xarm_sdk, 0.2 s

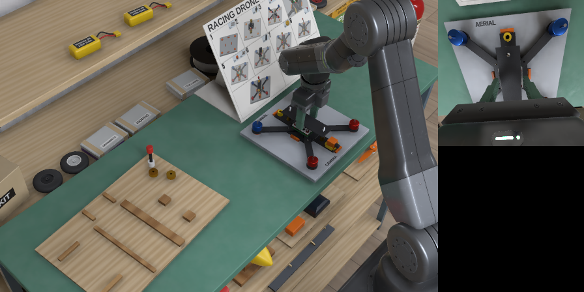R 534 -254 921, 0 0 -100, 2 -100 0, 53. Base. Camera -73 733 2004, 47 -50 -73, -72 -70 1
arm.set_servo_cartesian([534.3, -253.6, 920.6, -180.0, -0.3, 1.3])
arm.set_gripper_position(408)
base.move(0.0, 0.0, 0.0)

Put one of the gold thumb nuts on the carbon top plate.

arm.set_servo_cartesian([535.2, -251.6, 945.7, -179.9, -0.2, 1.8])
arm.set_gripper_position(384)
base.move(0.1, 0.2, 0.0)
